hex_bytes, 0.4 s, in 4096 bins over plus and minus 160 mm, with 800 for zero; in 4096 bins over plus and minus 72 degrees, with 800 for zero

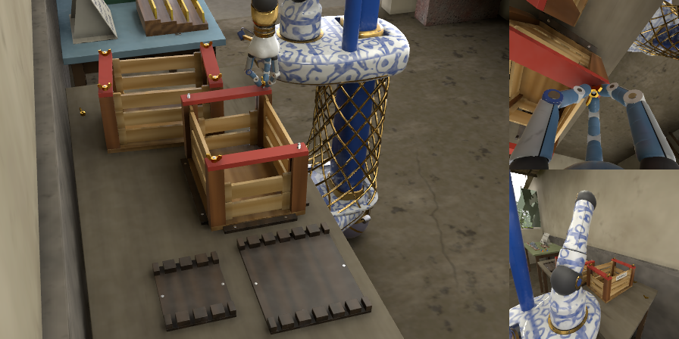R 28 943 1707, 0 100 0, 96 0 28, 11, tips 0 -14 146, 12 7 146, -11 6 145. Base. Camera 1953, 0 59 80, 100 0 0

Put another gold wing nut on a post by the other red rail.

7F180F815800800800F177F378783B85986F83F7DC82E81D800800800
